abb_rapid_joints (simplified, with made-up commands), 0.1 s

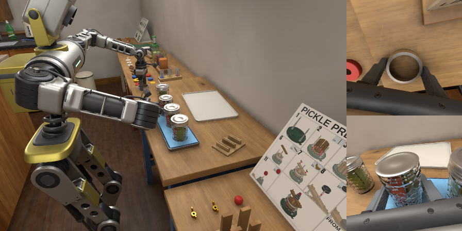R joints 70 5 -117 104 -17 -77 -71, 433 121 914, 85 45 -26, 47 -88 0, 61. L joints 74 91 -95 97 -92 70 -10, 334 510 875, 0 0 -100, -28 -96 0, 72. Torso joints 437. Base. Camera 333 -821 1413, 12 86 -50, 99 -16 -3
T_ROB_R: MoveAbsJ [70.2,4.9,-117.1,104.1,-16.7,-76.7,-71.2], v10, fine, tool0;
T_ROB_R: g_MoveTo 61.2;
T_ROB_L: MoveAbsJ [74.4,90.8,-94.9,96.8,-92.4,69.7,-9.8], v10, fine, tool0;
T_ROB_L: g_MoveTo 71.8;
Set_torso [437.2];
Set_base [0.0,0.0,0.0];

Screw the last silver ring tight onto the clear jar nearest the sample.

T_ROB_R: g_MoveTo 21.3;
T_ROB_L: MoveAbsJ [74.3,90.8,-94.9,96.9,-92.5,69.7,-9.7], v10, fine, tool0;
T_ROB_L: g_MoveTo 61.8;
Set_base [0.0,-0.1,0.0];
